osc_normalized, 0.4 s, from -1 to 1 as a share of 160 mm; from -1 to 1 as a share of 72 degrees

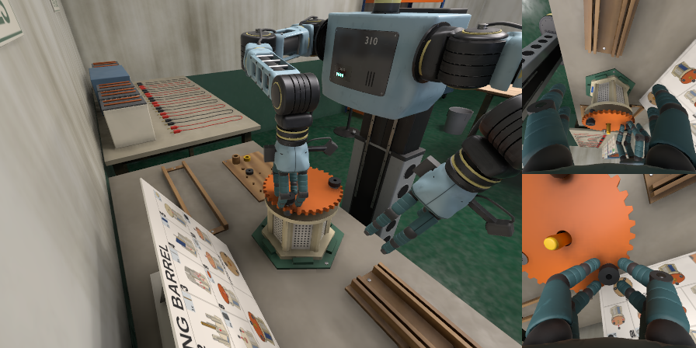R 427 143 188, 1 0 -100, 40 92 0, 23, tips 18 -19 131, 19 19 131, -19 19 131, -19 -19 131. L 319 330 215, 7 -42 -91, 98 17 0, 112, tips 19 66 131, 19 -66 131, -19 -66 131, -19 66 131. Base. Camera 704 511 538, -42 -73 -54, -86 50 -1

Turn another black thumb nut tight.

[0.000, 0.000, 0.000, 0.000, 0.000, 0.000, 0.76, -0.001, 0.032, 0.000, 0.000, -0.035, 0.000, 0.000, -0.036, 0.000, 0.000, 0.027, 0.001, 0.000, 0.000, 0.000, 0.000, 0.000, 0.000, -1.00, 0.000, 0.000, 0.000, 0.000, 0.000, 0.000, 0.000, 0.000, 0.000, 0.000, 0.000, 0.000, 0.000, 0.000, 0.000]
